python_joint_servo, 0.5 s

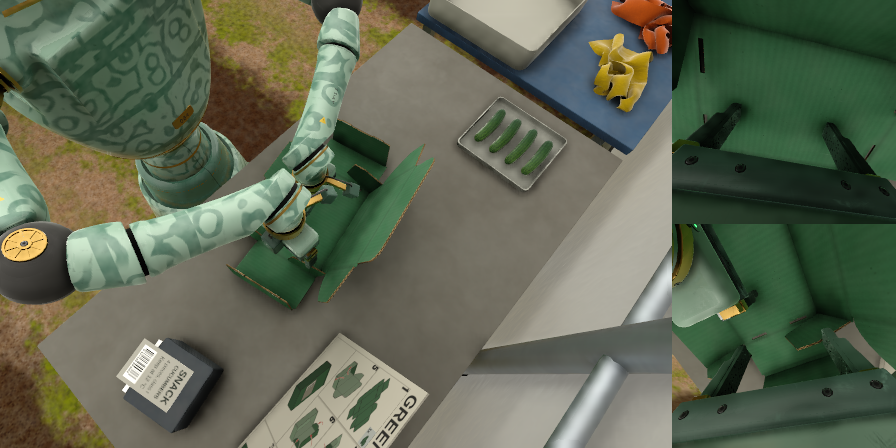R joints 99 23 -108 88 118 -87 9, 512 -106 97, -2 -1 -100, 99 -17 -2, 92. L joints 84 10 -102 80 102 -87 100, 479 15 15, 1 0 -100, 1 -100 0, 104. Torso joints 298. Base. Camera 709 -260 813, -19 31 -93, 84 54 1
right.servo_j([1.734, 0.407, -1.886, 1.532, 2.051, -1.514, 0.155])
right.gripper.move(0.092)
left.servo_j([1.461, 0.181, -1.780, 1.405, 1.786, -1.522, 1.737])
left.gripper.move(0.104)
torso.move(0.298)
base.move(0.000, 0.000, 0.000)

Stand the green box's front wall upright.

right.servo_j([1.718, 0.386, -1.912, 1.517, 2.069, -1.494, 0.277])
left.servo_j([1.445, 0.176, -1.784, 1.382, 1.772, -1.509, 1.725])
torso.move(0.297)
